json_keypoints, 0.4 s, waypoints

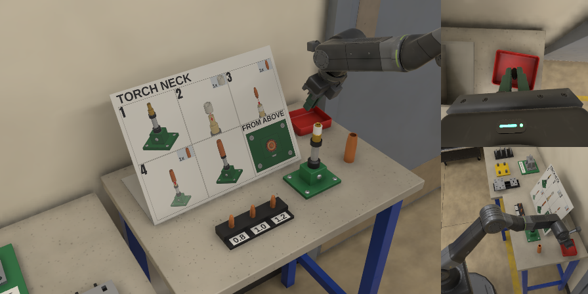R 818 -103 889, 42 -2 -91, -5 -100 -1, 10. Camera 157 820 1574, 60 -53 -60, -68 -73 -3
{"arm": {"points": [766.7, -100.4, 998.0, 818.3, -87.3, 889.4, 816.7, -117.7, 889.2]}}

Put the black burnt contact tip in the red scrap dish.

{"arm": {"points": [770.6, -101.2, 961.1, 822.0, -93.1, 852.4, 820.9, -113.5, 852.3]}}
